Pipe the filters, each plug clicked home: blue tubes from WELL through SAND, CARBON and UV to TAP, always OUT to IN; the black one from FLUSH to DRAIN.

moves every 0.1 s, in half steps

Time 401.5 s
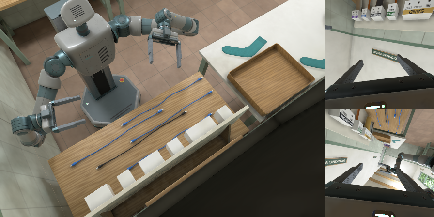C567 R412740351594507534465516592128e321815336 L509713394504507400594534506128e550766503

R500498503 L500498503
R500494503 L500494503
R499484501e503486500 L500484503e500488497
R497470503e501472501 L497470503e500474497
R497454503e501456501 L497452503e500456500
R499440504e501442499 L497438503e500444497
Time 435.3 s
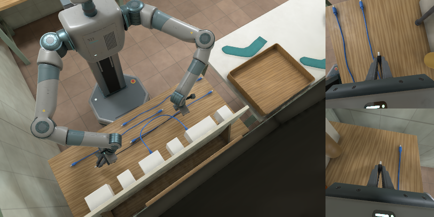C567 R413835300454583469444500583014e364755332 L543835387523597512547499412014e562733448

R500470500e503484497
hold
hold
L499496501
hold
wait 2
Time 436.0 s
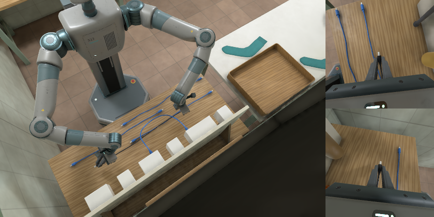C567 R414833300454583469444500583014e363752331 L543833387523596512547500412014e562731448

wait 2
R493496513 L493496510
R486494525 L484494524
R472492548e480480497 L470492547
R460488571e475456494 L456488569
R452480590e469446494 L445482586
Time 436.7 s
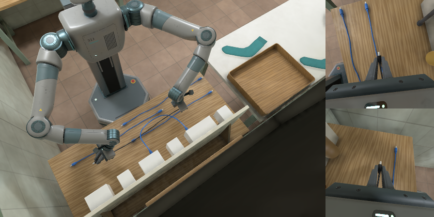C567 R410832306454583468444500583014e360750331 L540832393523596512547499412014e564730451

R449474602500500500500e472434494 L442474595501502501500
R462458600501496499500e482430496 L449458590501506501500
R480440593501490499500e501422496 L459440578501510501500
R507418581501486499500 L476418558501514501500
R528402571501480499500e534408500 L489402542503520500500
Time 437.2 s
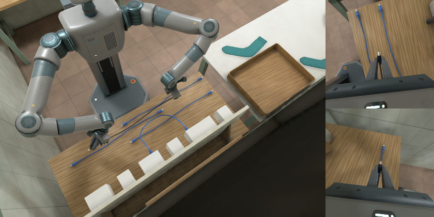C567 R404823325457583465440502580014e356735330 L530823409524597510543499410014e567724460

R548394562500476497500e548400503 L500396531503522500500
R561394558499472496500e558404507 L508396523501526499500
R576404557499470496500e566406510 L516404516500528500500
R589414552499466496500e578408516 L523416509500532500500
R603426550500462494500e589420521 L528428500500536500500
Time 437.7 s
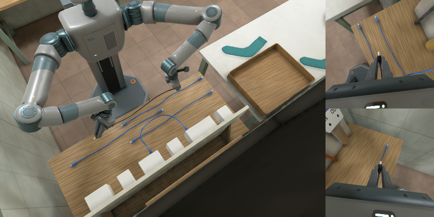C567 R417803337467584457425504566014e368716332 L532803414525597506525500403014e569713471

R613436548499458493500 L534436497501538499500
R619442548499456493500 L538442493501540499500
R620446547499456493500 L538444490501540499500
R622448543497456492500 L540448489500540500500
R623454541497458492500 L540454486499540499500e504486544
